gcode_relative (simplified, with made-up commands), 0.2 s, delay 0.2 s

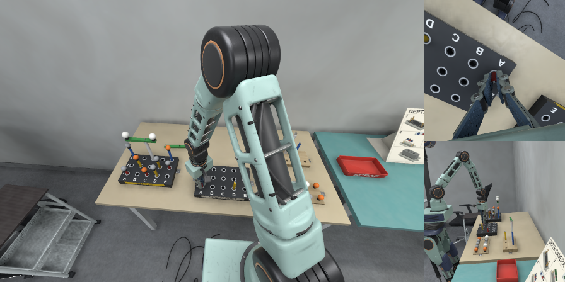R 361 216 60, 0 0 -100, -70 72 0, 10. Base. Camera -1 140 758, 67 5 -74, 7 -100 0

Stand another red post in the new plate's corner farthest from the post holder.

G91 G1 X-0.9 Y-0.1 Z-0.4 A0.0 B0.0 C0.0 S24.5
